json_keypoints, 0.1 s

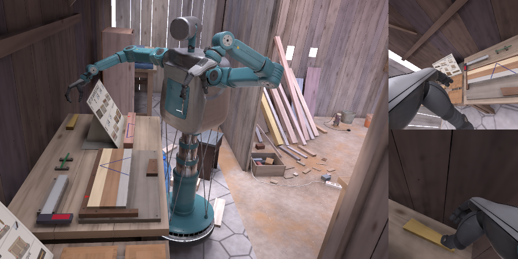R 498 -536 127, 21 46 -86, 84 -53 -7, 41, tips 15 19 125, 21 75 125, 4 75 126. L 387 435 445, 0 0 -100, -100 0 0, 96, tips 15 12 123, 21 -106 124, 4 -106 125. Base. Camera 1137 1255 788, -62 -67 -41, -76 65 9
{"right": {"points": [472.3, -590.6, 230.3, 471.9, -519.5, 128.9, 523.7, -552.1, 124.4], "thumb": [15.5, 18.7, 124.5], "index": [21.0, 74.9, 125.1], "middle": [4.3, 75.1, 125.5]}, "left": {"points": [387.2, 435.2, 564.8, 329.0, 435.0, 444.9, 445.0, 435.0, 444.7], "thumb": [15.1, 12.0, 123.1], "index": [21.2, -105.6, 124.2], "middle": [4.1, -106.2, 125.3]}, "base": [0.0, 0.0, 0.000]}

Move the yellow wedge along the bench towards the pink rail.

{"right": {"points": [475.3, -587.9, 188.2, 475.5, -517.2, 86.6, 527.0, -549.9, 82.3], "thumb": [15.5, 18.6, 124.5], "middle": [4.4, 75.3, 125.6]}, "left": {"points": [387.2, 435.2, 564.7, 329.1, 435.0, 444.8, 445.1, 435.0, 444.6]}, "base": [-0.1, 0.1, 0.000]}
